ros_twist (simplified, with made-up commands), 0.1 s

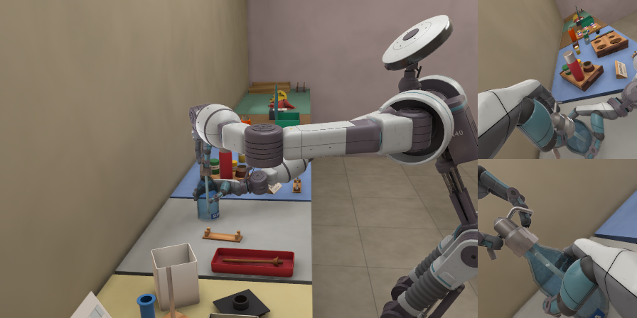R 863 244 99, 20 95 -23, 98 -20 1, 74, tips 26 11 153, 32 105 154, 7 107 155. L 861 227 254, -1 1 -100, -73 68 1, 46, tips 23 -28 152, 29 -93 154, 6 -96 154. Base. Camera -213 1682 848, 50 -81 -31, -85 -52 -3

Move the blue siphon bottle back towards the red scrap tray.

right_twist: {linear: {x: 0.000, y: 0.000, z: 0.000}, angular: {x: 0.00, y: 0.00, z: 0.00}}
right_gripper: {position: 0.060}
right_thumb: {thumb_x: 0.000, thumb_y: 0.000, thumb_z: 0.000}
right_index: {index_x: 0.000, index_y: 0.000, index_z: 0.000}
right_middle: {middle_x: 0.000, middle_y: 0.000, middle_z: 0.000}
left_twist: {linear: {x: 0.002, y: -0.005, z: -0.002}, angular: {x: 0.03, y: -0.01, z: -1.10}}
left_gripper: {position: 0.042}
left_thumb: {thumb_x: -0.004, thumb_y: 0.015, thumb_z: 0.001}
left_index: {index_x: -0.005, index_y: -0.009, index_z: 0.008}
left_middle: {middle_x: 0.000, middle_y: 0.000, middle_z: 0.000}
cmd_vel: {linear: {x: 0.000, y: 0.000}, angular: {z: 0.00}}
